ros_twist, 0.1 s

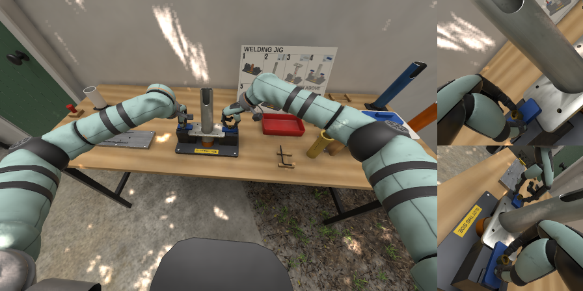R 571 -1 924, 0 -2 -100, 23 97 -2, 8, tips 13 25 104, 13 55 105, 6 37 62. L 569 184 925, 0 -1 -100, -100 -1 0, 10, tips 13 -23 104, 13 -55 105, 6 -36 63. Base. Head 5 45. Camera 145 7 1352, 60 6 -79, 8 -100 -1

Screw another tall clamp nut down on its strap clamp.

right_twist: {linear: {x: 0.002, y: -0.004, z: 0.003}, angular: {x: 0.05, y: 0.01, z: 1.12}}
right_gripper: {position: 0.004}
right_thumb: {thumb_x: 0.000, thumb_y: 0.000, thumb_z: 0.000}
right_index: {index_x: 0.000, index_y: 0.000, index_z: 0.000}
right_middle: {middle_x: 0.000, middle_y: 0.000, middle_z: 0.000}
left_twist: {linear: {x: 0.004, y: -0.002, z: 0.002}, angular: {x: -0.01, y: -0.02, z: 1.07}}
left_gripper: {position: 0.008}
left_thumb: {thumb_x: 0.000, thumb_y: 0.000, thumb_z: 0.000}
left_index: {index_x: 0.000, index_y: 0.000, index_z: 0.000}
left_middle: {middle_x: 0.000, middle_y: 0.000, middle_z: 0.000}
cmd_vel: {linear: {x: 0.000, y: 0.000}, angular: {z: 0.00}}
head: {pan: 0.00, tilt: 0.00}
